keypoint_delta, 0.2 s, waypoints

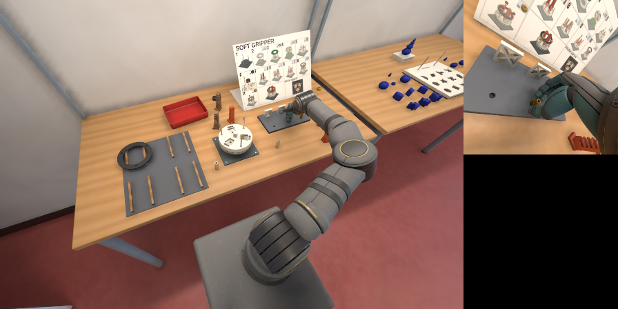R 268 633 677, 0 100 0, 12 0 99, 22, tips 13 22 105, 18 56 106, 3 56 105. Base. Camera 663, 0 80 59, 100 0 0

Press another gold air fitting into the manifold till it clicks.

R500500500501499505500499496t500504500i500496500m500497500 B500500500
